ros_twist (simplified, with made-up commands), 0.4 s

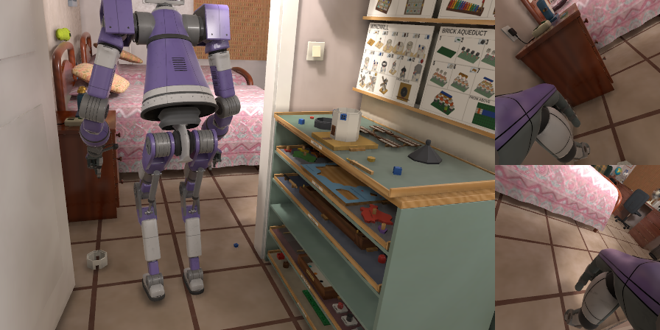R 322 -295 472, 0 0 -100, 71 -71 0, 20, tips 15 23 124, 15 72 126, 6 43 74, -10 40 66. L 314 283 498, 1 0 -100, -99 -14 -1, 16, tips 15 -25 125, 15 -69 125, 7 -43 74, -10 -41 66. Base. Camera -1579 385 1235, 85 -40 -35, -40 -91 5

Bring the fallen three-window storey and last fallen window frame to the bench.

right_twist: {linear: {x: -0.003, y: 0.001, z: -0.022}, angular: {x: 0.00, y: 0.00, z: 0.00}}
right_gripper: {position: 0.019}
right_thumb: {thumb_x: 0.000, thumb_y: 0.000, thumb_z: 0.000}
right_index: {index_x: 0.000, index_y: 0.000, index_z: 0.000}
right_middle: {middle_x: 0.000, middle_y: 0.000, middle_z: 0.000}
right_ring: {ring_x: 0.000, ring_y: 0.000, ring_z: 0.000}
left_twist: {linear: {x: -0.004, y: 0.000, z: -0.021}, angular: {x: 0.00, y: 0.00, z: 0.00}}
left_gripper: {position: 0.016}
left_thumb: {thumb_x: 0.000, thumb_y: 0.000, thumb_z: 0.000}
left_index: {index_x: 0.000, index_y: 0.000, index_z: 0.000}
left_middle: {middle_x: 0.000, middle_y: 0.000, middle_z: 0.000}
left_ring: {ring_x: 0.000, ring_y: 0.000, ring_z: 0.000}
cmd_vel: {linear: {x: 0.001, y: 0.000}, angular: {z: 0.000}}
